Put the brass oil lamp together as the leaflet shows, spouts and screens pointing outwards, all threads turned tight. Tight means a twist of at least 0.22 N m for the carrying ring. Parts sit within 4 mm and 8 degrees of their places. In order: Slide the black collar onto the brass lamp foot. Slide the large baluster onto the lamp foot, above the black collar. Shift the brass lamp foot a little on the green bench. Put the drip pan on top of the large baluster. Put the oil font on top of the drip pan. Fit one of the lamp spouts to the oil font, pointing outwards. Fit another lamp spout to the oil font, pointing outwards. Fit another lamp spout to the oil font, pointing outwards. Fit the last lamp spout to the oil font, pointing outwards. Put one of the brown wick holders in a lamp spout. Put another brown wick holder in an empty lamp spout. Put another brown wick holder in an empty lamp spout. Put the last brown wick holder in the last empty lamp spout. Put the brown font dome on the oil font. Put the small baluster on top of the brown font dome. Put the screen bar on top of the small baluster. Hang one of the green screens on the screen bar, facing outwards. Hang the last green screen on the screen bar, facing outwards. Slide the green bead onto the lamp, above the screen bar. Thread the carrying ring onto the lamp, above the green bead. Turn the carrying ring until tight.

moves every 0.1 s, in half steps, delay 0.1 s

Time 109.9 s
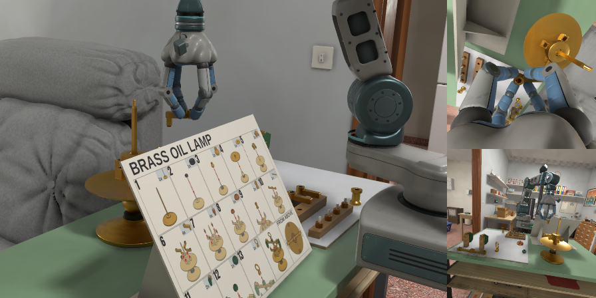C515 R482556536501600499444502583021t500479657i520500657m500519657r480500657e555486537

R456546431500558500500m501485493
R468550443500538502500m502485493
R483546465500520502500m502485492
R493536486500508502500m502485492
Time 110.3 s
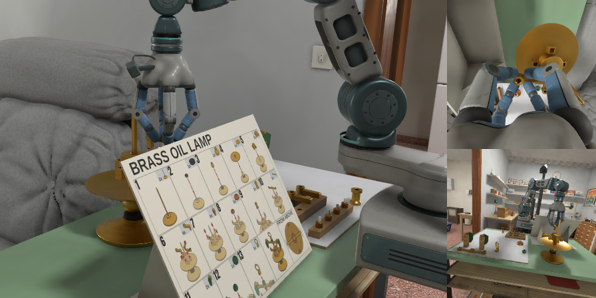C515 R473568521501600498481502598021t500479657i520500657m500519657r480500657e543489529

R499520496m502485492
Rm502485492
Rm502485492
Rm502485493
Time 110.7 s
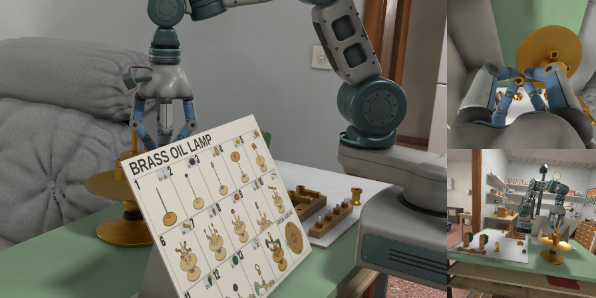C515 R473570521500600498482502598021t500479657i520500657m500519657r480500657e543489529

Rm502485493
R500504500m502485492
R502508500502500502500m502485492
R502510500m502485492
